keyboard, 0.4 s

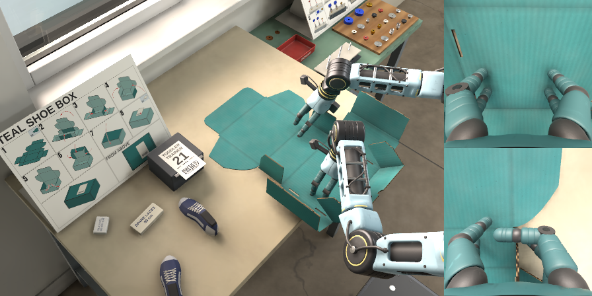R 287 1062 952, -18 97 16, 69 0 73, 13, tips 18 -48 131, 19 -20 95, -19 18 131, -19 -75 127. L 314 1070 707, 0 100 0, 69 0 73, 94, tips 18 55 131, 19 -55 131, -19 -54 131, -19 55 131. Base. Camera 1866, 1 79 61, 100 -1 0

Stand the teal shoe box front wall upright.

R> d15 r19 s15 i3 j3 L> x3
